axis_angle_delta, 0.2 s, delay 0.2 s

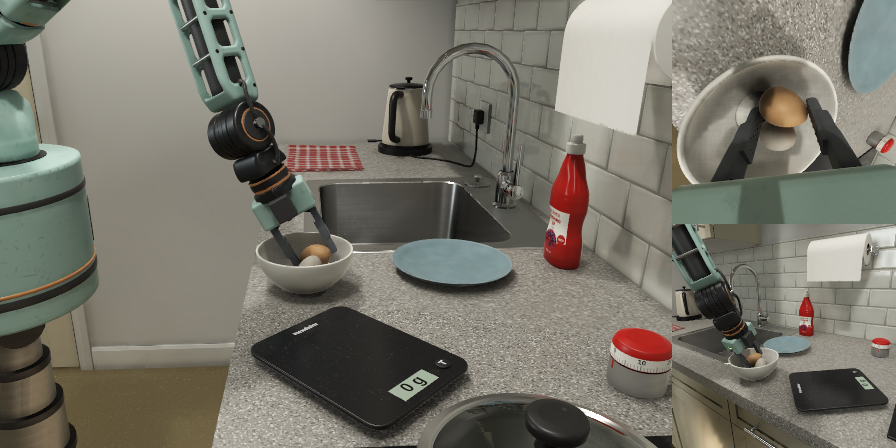R 302 -532 43, 33 -33 -88, 66 -59 47, 50. Camera -301 -1117 387, 70 63 -32, 67 -74 0

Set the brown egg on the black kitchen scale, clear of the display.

position: -1.3 -1.1 4.4; rotation: 0.53 -0.30 -0.79 10.0; gripper: 4.8
